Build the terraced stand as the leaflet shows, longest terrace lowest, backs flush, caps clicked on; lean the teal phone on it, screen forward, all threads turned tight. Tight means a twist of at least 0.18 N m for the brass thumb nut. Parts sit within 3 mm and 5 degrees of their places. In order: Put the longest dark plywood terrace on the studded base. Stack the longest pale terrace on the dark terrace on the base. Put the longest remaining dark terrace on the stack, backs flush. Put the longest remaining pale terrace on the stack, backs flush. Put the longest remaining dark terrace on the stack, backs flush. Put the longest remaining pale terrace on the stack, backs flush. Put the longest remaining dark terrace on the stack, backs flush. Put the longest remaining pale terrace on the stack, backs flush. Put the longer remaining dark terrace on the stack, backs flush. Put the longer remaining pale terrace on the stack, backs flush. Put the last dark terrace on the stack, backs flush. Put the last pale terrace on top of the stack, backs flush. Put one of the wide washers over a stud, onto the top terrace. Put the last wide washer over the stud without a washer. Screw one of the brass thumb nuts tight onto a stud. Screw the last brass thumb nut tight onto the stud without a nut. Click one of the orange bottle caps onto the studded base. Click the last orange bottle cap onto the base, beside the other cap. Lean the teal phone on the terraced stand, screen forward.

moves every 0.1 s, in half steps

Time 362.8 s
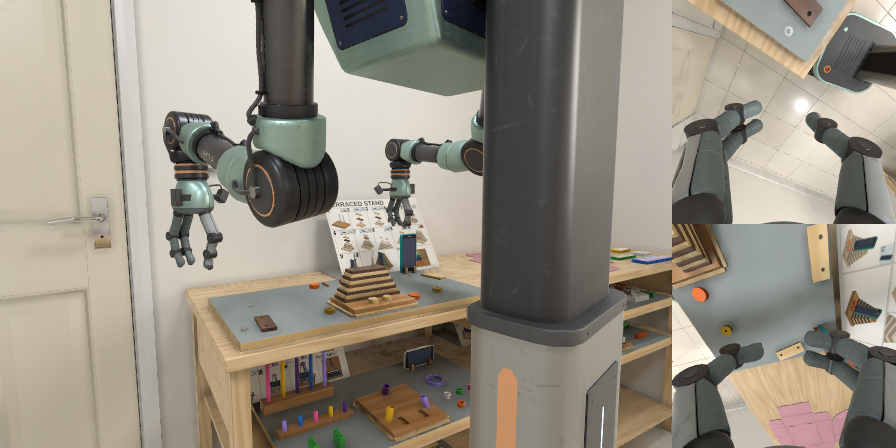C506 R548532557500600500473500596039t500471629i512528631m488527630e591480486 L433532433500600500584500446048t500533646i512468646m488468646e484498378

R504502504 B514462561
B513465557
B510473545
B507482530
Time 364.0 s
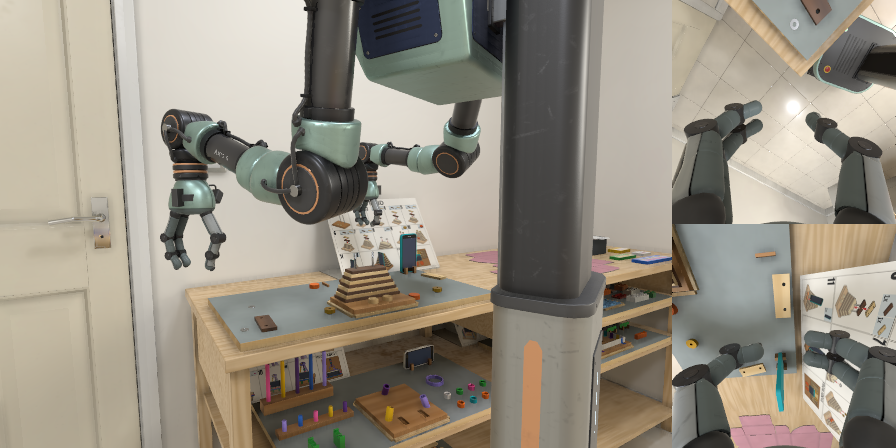C506 R527533570499600500458500591039t500471629i512528631m488527630e580480509 L434532429500600499592500460048t500533646i512468646m488468646e494498383

hold
hold
R501518497
R501542497
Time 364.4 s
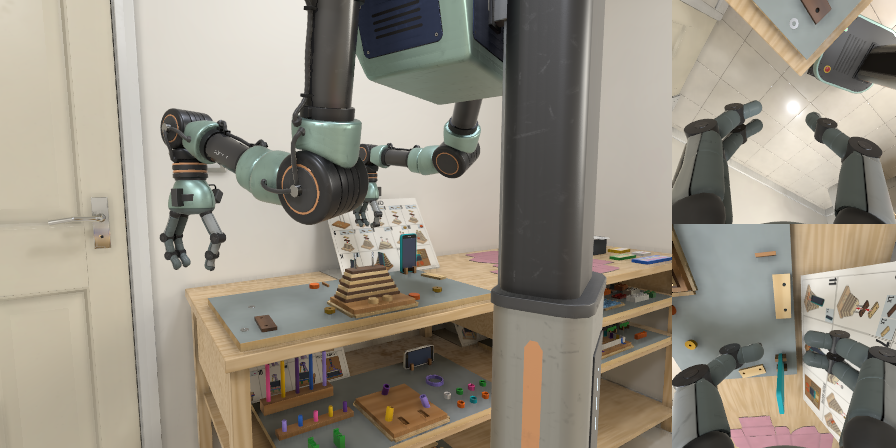C506 R527535570499600500458500591039t500471629i512528631m488527630e579480509 L434532429500600500592500460048t500533646i512468646m488468646e494498383

R501564497
R501578497
R500590496
R501590497
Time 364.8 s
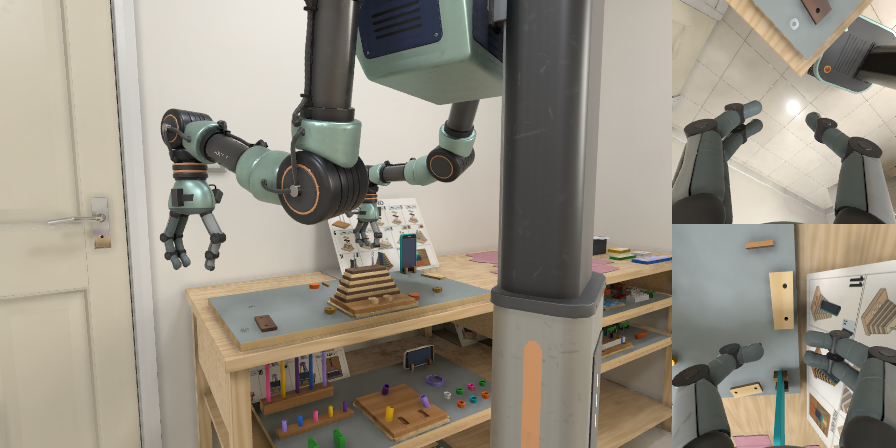C506 R527553569499600500458500591039t500471629i512528631m488527630e575483506 L434532429500600500592500460048t500533646i512468646m488468646e494498383

R502584496502500499500
R501574494
R501554497
R501536497
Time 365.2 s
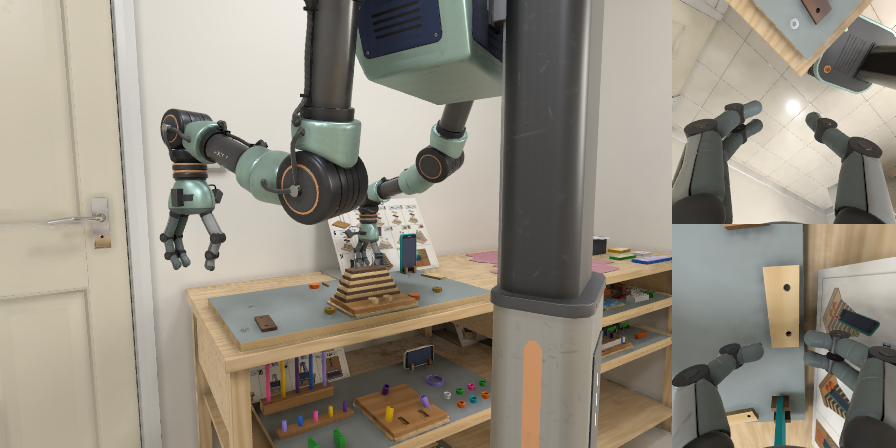C506 R527568569500600500458500591039t500471629i512528631m488527630e568483505 L434532429500600500592500460048t500533646i512468646m488468646e494498383

R499516498
hold
R501496497
hold
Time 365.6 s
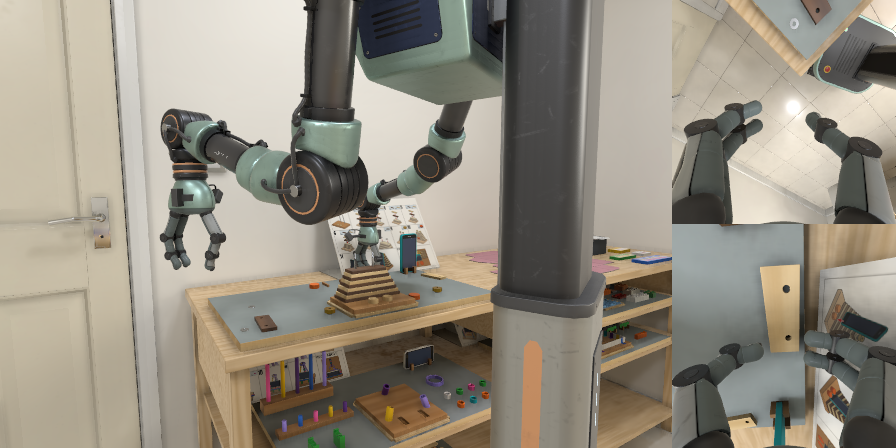C506 R527569569500600500458500591039t500471629i512528631m488527630e567483505 L434532429500600500592500460048t500533646i512468646m488468646e494498383

hold
hold
R502508499500502500500
R502516499
R499518498
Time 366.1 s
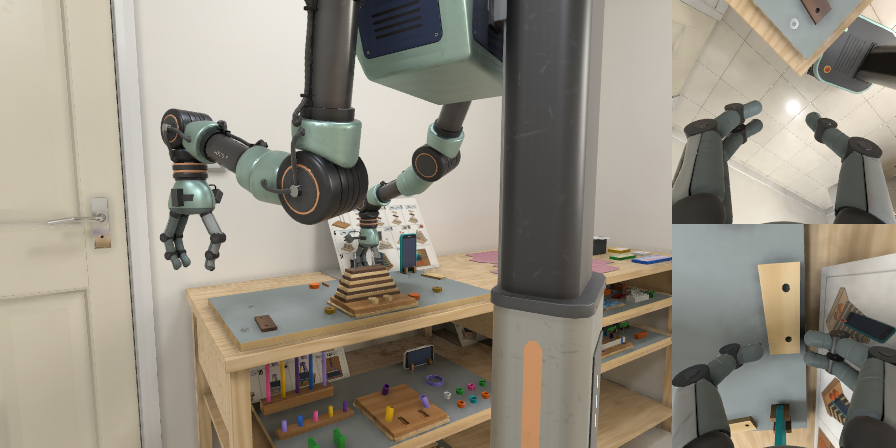C506 R527571569500600500459500591039t500471629i512528631m488527630e565482506 L434532429500600500592500460048t500533646i512468646m488468646e494498383

R501516497
R501512497500500500500
R501508497
hold
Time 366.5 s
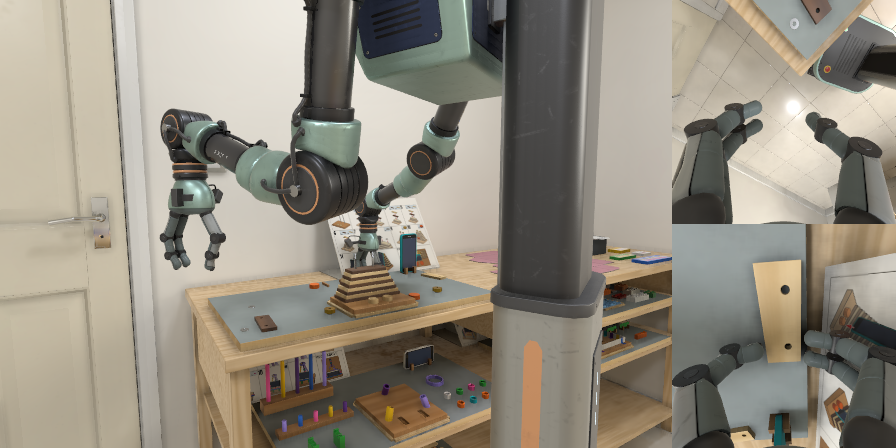C506 R527575570500600500459500591039t500471629i512528631m488527630e562481507 L434532429500600500592500460048t500533646i512468646m488468646e494498383

hold
hold
Rt500505500i500496500m500496500
Ri500495500
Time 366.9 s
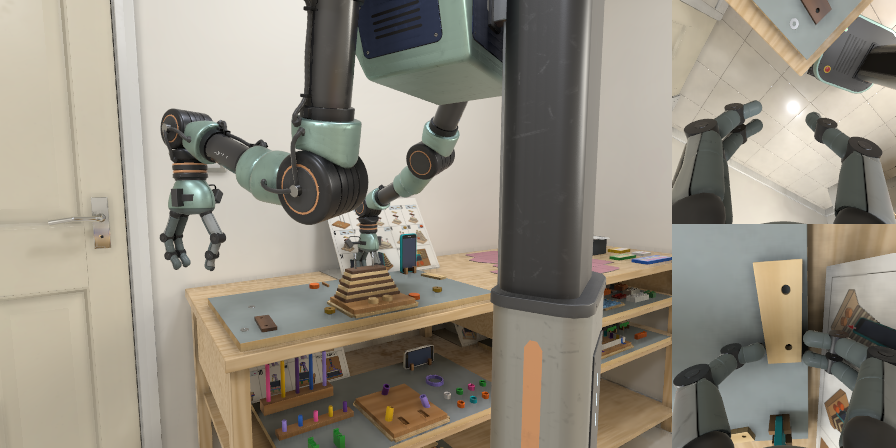C506 R527575569500600500459500591035t500473630i512526631m488526630e562481507 L434532429500600500592500460048t500533646i512468646m488468646e494498383

Ri500495500m500496500
Rt500498500i500498500m500499501
Rt500503498i500496498m500496499
Rt500510495i500492496m500492496
Rt500515493i500488495m500489495
Rt500511495i500492497m500492497
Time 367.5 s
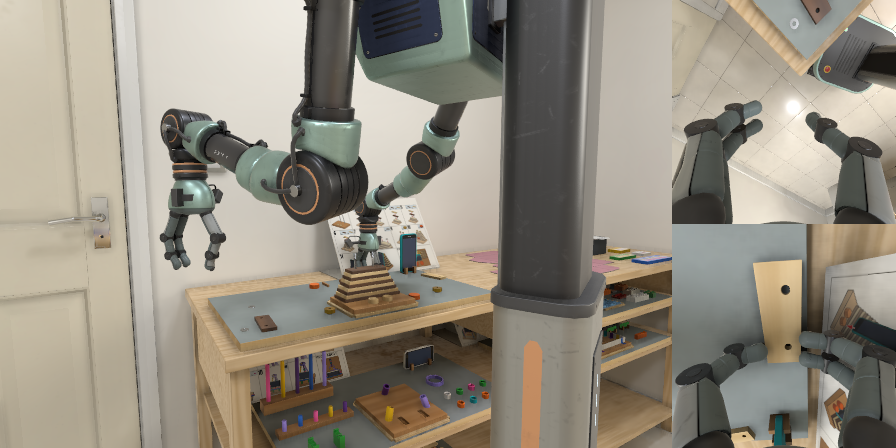C506 R527574569500600500459500591030t500475629i512522630m488522629e562481507 L434532429500600500592500460048t500533646i512468646m488468646e494498383

Rt500513494i500490497m500490497
Rt500514493i500489496m500489496
Rt500515493i500488496m500488496
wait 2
R502484496
R502468489
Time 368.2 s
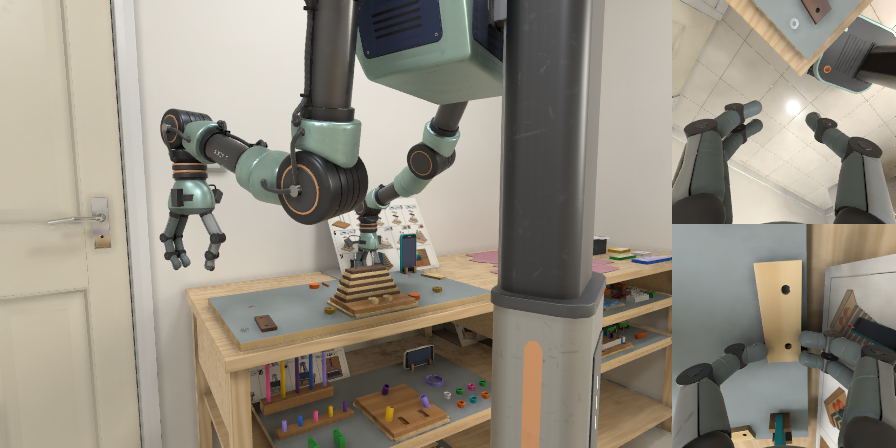C506 R527573569500600500459500591030t500476630i512522631m488522630e563482506 L434532429500600500592500460048t500533646i512468646m488468646e494498383

R500454471t500516491i500487494m500487494
R501448450500498500500
R499446429
R497446411
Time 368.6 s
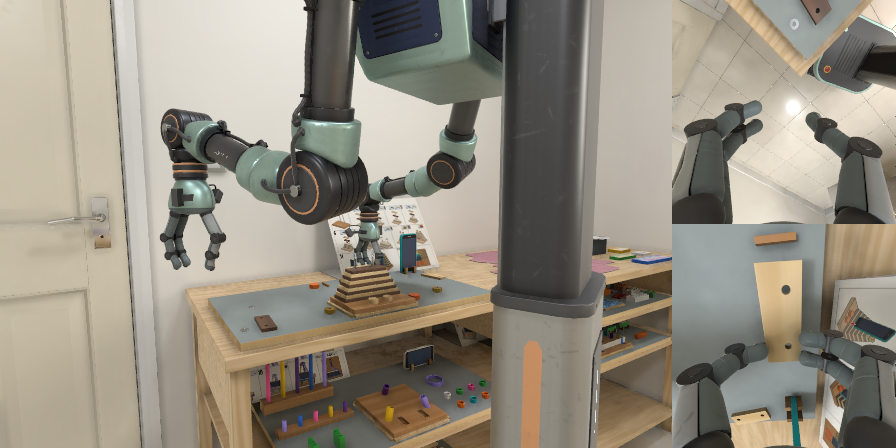C506 R527564560500600500458500591030t500476630i512522631m488522631e575488499 L434532429500600500592500460048t500533646i512468646m488468646e494498383

R495446401
R495446396498498501500
R496450398497496499500
R496450398
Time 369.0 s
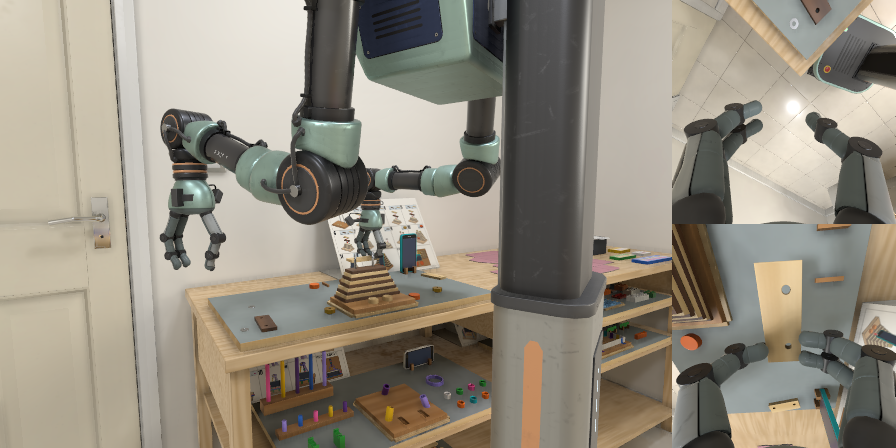C506 R526553540500600500457500590030t500476630i512522631m488522631e587493488 L434532429500600500592500460048t500533646i512468646m488468646e494498383

R496448398
R496450398498498501500
R497454400
R497458404499498498500
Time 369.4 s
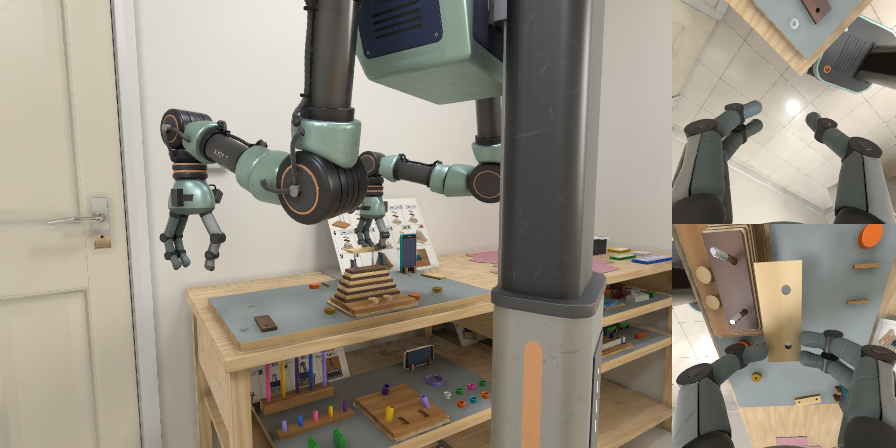C506 R525542518499600500455500590030t500476630i512522631m488522631e591496474 L434532429500600499592500460048t500533646i512468646m488468646e494498383

R497474421
R497494447
R499506472
R501504490
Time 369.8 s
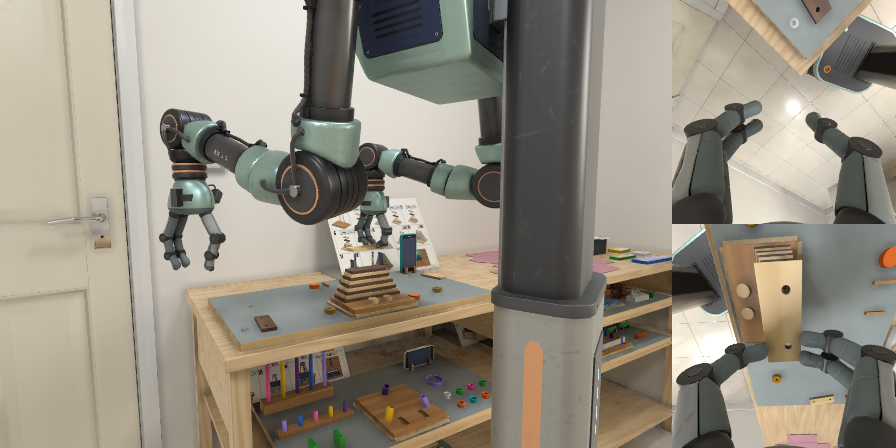C506 R525540506500600500455500589030t500476630i512522631m488522631e588499462 L434532429500600500592500460048t500533646i512468646m488468646e494498383

hold
hold
hold
R501498497
hold
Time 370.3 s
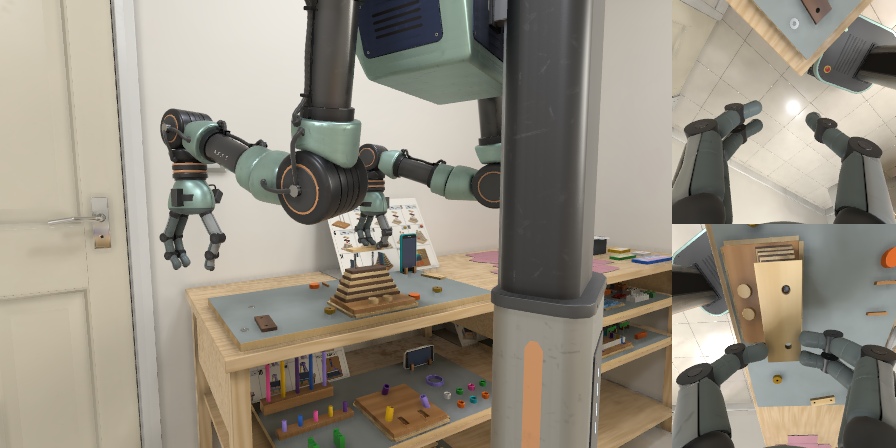C506 R525540506501600499455501589030t500476630i512522631m488522631e588499461 L434532429500600500592500460048t500533646i512468646m488468646e494498383

R501502497501500502500
R500506500
R502506499
R502506499
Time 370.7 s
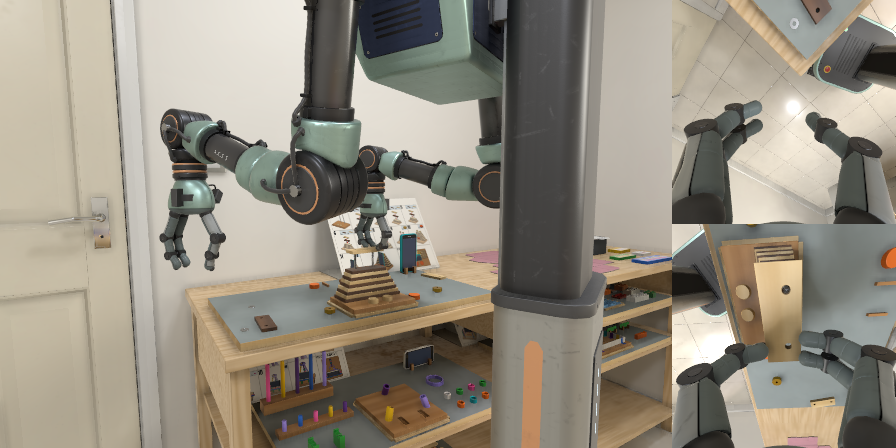C506 R525541506500600500455500589030t500476630i512522631m488522631e588499461 L434532429500600500592500460048t500533646i512468646m488468646e494498383

R502508499
R501508497
R501508497501500502500
R501508497
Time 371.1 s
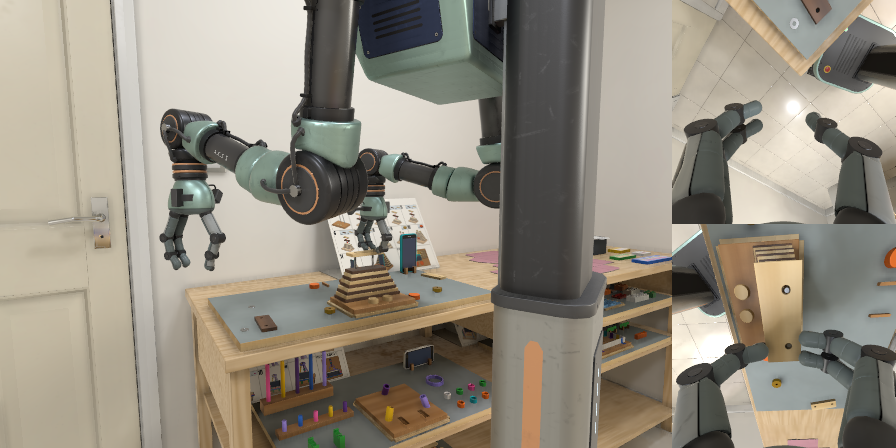C506 R525543506500600500455500589030t500476630i512522631m488522631e589499460 L434532429500600500592500460048t500533646i512468646m488468646e494498383

R502508499
R502508499
R502508499
R501508497
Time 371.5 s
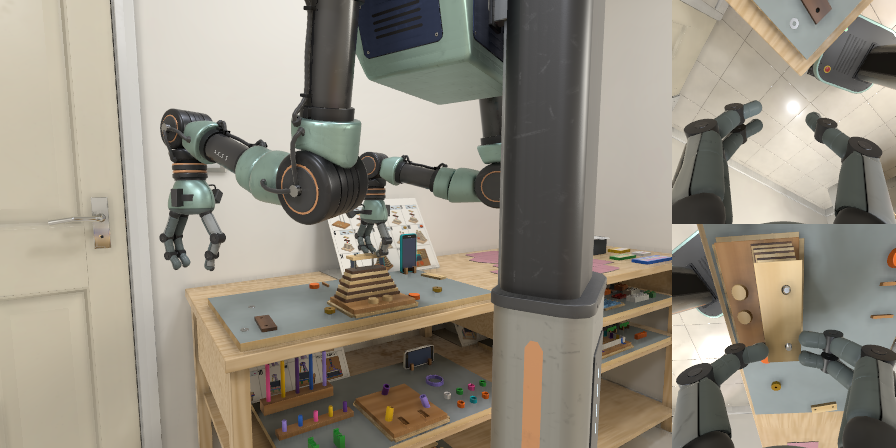C506 R525545506499600500455499589030t500476630i512522631m488522631e589499460 L434532429500600500592500460048t500533646i512468646m488468646e494498383

R501508497
R501508497
hold
hold
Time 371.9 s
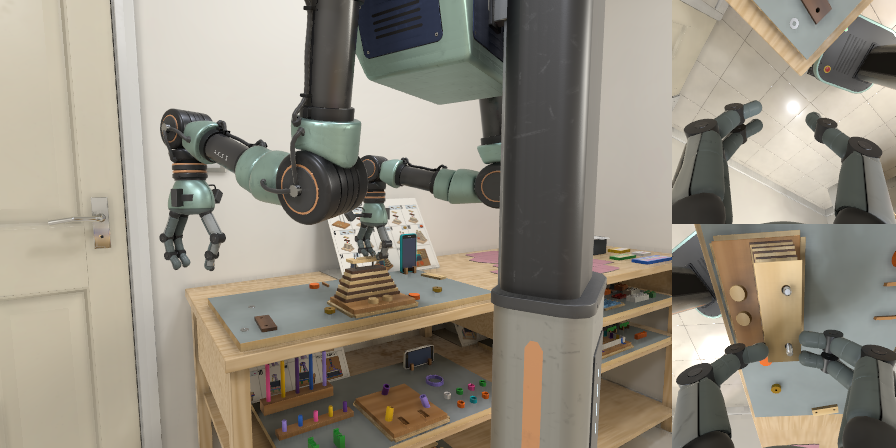C506 R525547506499600500455500589030t500476630i512522631m488522631e589499459 L434532429500600500592500460048t500533646i512468646m488468646e494498383

hold
R502510499
R502520499502498499500
R501518497
